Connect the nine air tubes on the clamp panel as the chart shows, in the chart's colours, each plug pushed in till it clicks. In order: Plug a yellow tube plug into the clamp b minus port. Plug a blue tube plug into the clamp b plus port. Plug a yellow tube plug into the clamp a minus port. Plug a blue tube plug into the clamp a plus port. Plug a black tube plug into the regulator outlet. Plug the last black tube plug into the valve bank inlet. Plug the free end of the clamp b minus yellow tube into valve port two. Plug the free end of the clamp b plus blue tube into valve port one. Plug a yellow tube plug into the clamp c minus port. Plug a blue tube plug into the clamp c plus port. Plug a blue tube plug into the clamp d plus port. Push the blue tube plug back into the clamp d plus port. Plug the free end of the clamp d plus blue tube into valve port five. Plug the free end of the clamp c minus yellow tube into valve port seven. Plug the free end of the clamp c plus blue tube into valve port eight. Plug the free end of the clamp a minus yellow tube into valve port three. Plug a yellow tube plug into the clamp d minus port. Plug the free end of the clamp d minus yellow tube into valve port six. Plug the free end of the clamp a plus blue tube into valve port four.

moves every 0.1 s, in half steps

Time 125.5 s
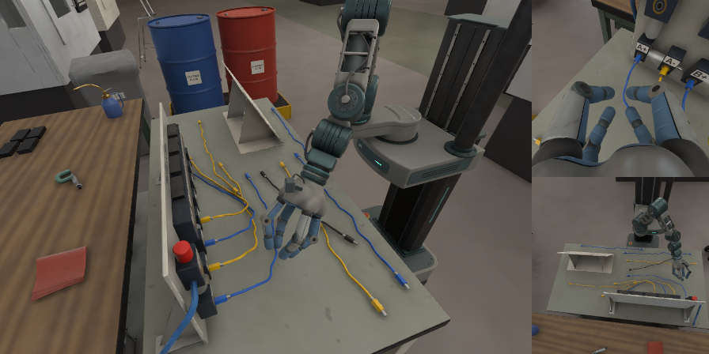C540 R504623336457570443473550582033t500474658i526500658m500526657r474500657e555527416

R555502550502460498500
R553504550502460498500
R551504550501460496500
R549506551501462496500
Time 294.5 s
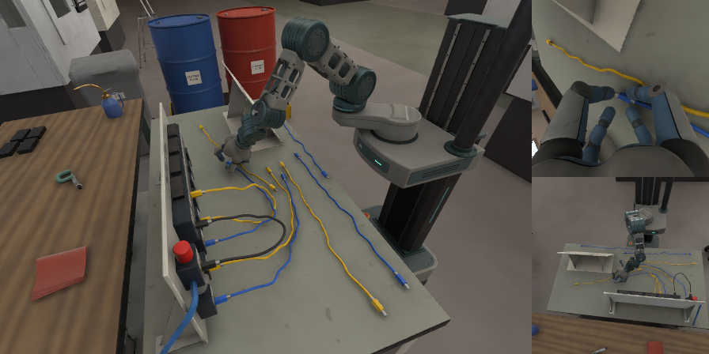C540 R456651455454578543491545411034t500474657i527500657m500527658r474500658e524544437

R500496500
R500478498i499500500e514490511
R503458495
R510450482502494502500
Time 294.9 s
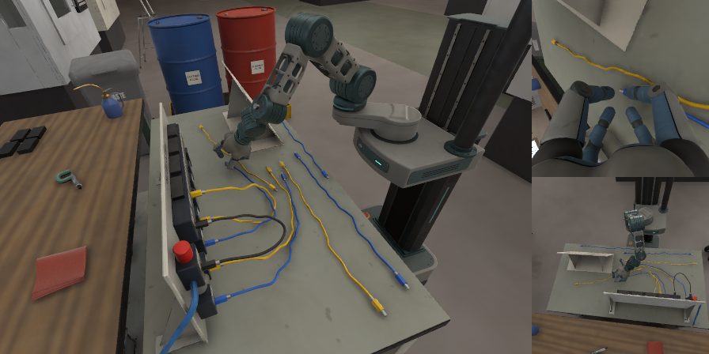C540 R457645455454578543491544411034t500474657i526500657m500527657r474500658e527542439

R520452463502486502500
R530456445504480503500
R536460438503476505500
R531468441503478505500
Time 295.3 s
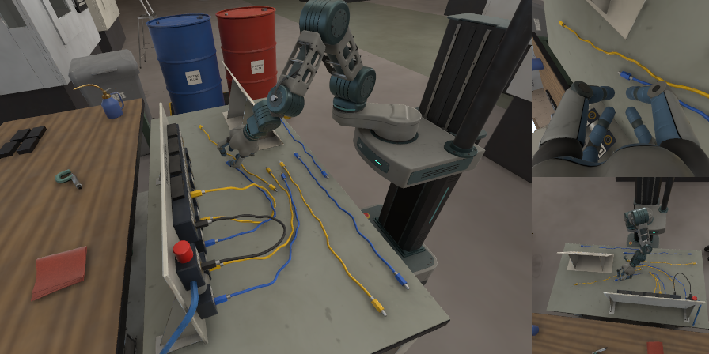C540 R463636443445575537504546411034t500474657i526500657m500527657r474500658e536534438

R524476454504484503500
R516486475502490500500
R507494487
R503498496500498500500
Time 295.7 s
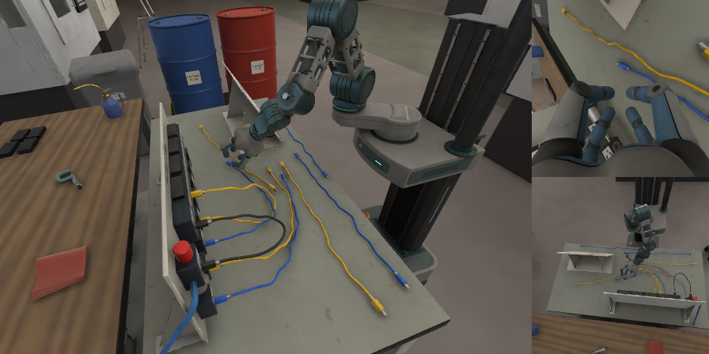C540 R465634438443574534509547412034t500474657i526500657m500527657r474500658e540532436

R501500496
hold
hold
hold
R490512520498508498500
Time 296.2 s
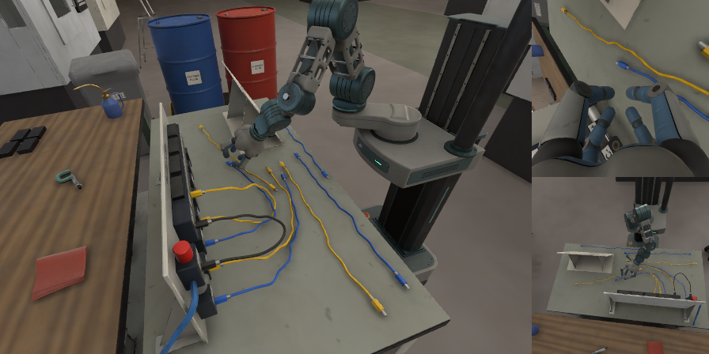C540 R465634437442574534509547412034t500474657i526500657m500527657r474500658e540532436

R479524543498518498500
R469534559497526495500
R466536562497528495500
R470538557496526497500
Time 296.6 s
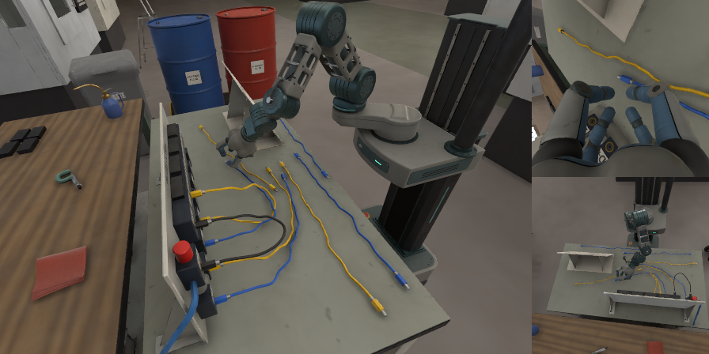C540 R460640448451577541496546411034t500474657i526500657m500527657r474500658e532537437

R476540548498520498500
R484540529498510500500
R491538514498504500500
R496532507
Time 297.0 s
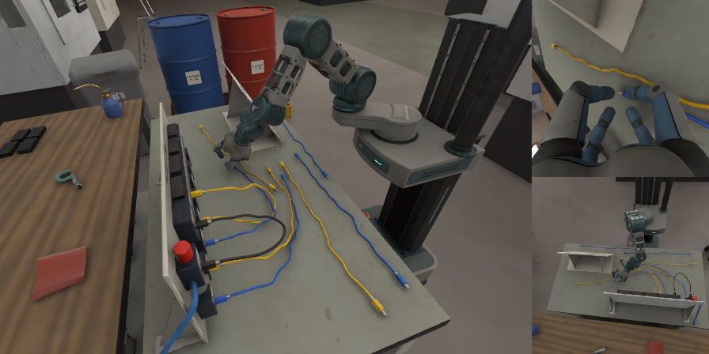C540 R456648455456578545488544411034t500474657i526500657m500527657r474500658e525543438

R498522502
R500512500
hold
hold
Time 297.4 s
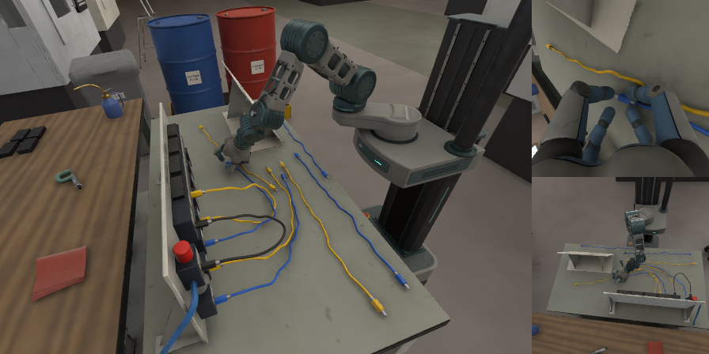C540 R456652456456578545488544411034t500474657i526500657m500527657r474500658e523545437

hold
R500500500t500504500i495500500m500495500r505500500
R500502500
R500504500t500504500i495500500m500495500r505500500
Rt500504500i495500500m500495500r505500500
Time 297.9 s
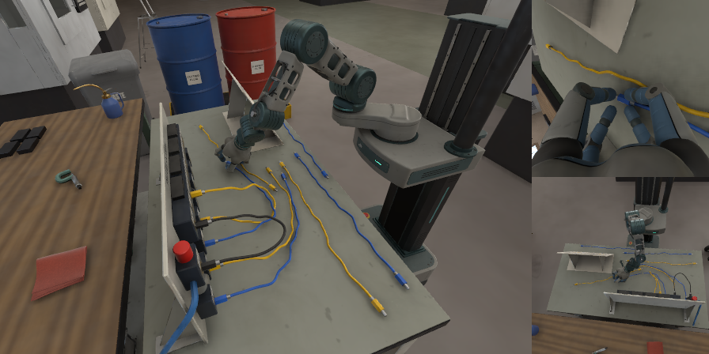C540 R456652456456578545488544411026t500477657i522500657m500522657r478500658e523545437

R500502500t500504500i501500500m500501500r505500500
R500502500t500504500i501500500m500501500r505500500
Rt500504500r505500500
Rt500504500r505500500
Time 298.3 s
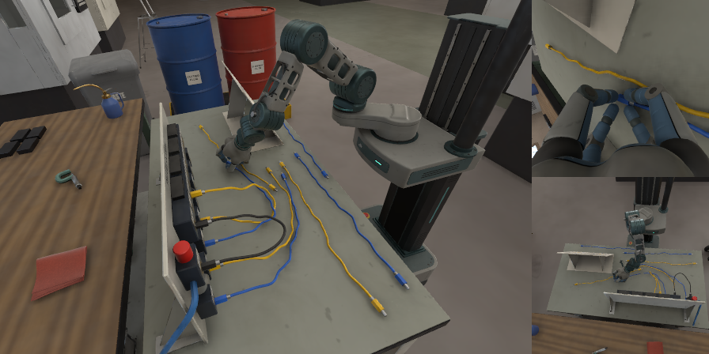C540 R456652456456578545488544411021t500482657i522500658m500522657r483500658e523545437

R500500500t500505500r505500500
Rt500505500r505500500
Rt500505500r506500500
R500498500t500505500r506500500
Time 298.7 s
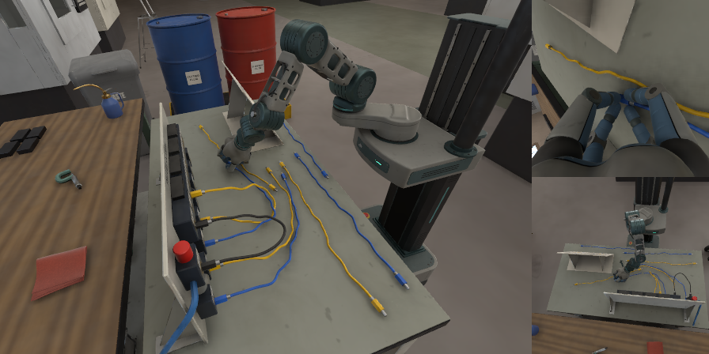C540 R456652456456578545488544411015t500488658i522500658m500522657r489500658e523545437

Rt500505500r506500499
R500498500t500503499i499500499m500499499r504500498
R500494500t500505497i494500497m500493497r508500495
R500488500t500508495i488500495m500488495r514500492
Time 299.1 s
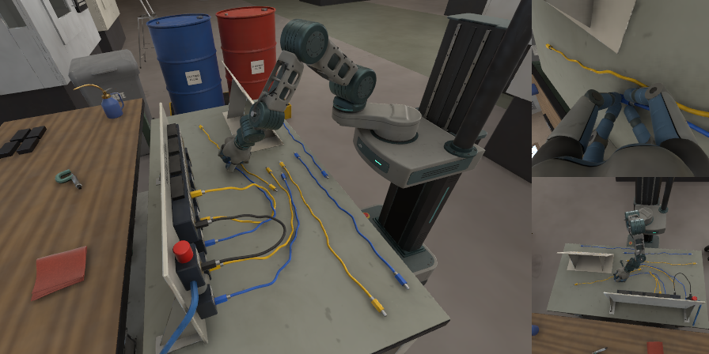C540 R456651456456578545488544411013t500489658i521500657m500522657r490500659e524545437

R500480500t500512493i483500492m500483492r519500488
R500474500
R500470500r519500489
R500470500
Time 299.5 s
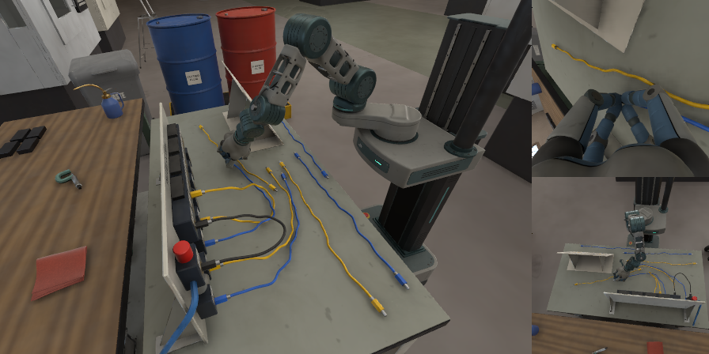C540 R456646456456578545488544411007t500490657i516500655m500516655r491500658e526541438

R500480500
hold
hold
hold
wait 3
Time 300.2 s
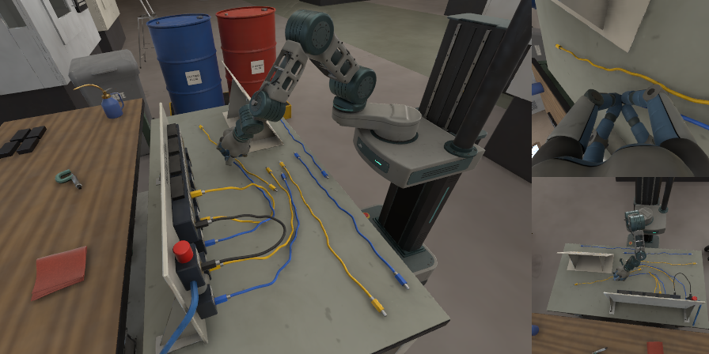C540 R456644456456578545488544411007t500490657i516500655m500516655r491500658e527540439

hold
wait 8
R511480478500494500500
R522458452500486500500t500517489i479500488m500479488r528500481
R532446427500478500500t500525483i469500479m500469479r537500470
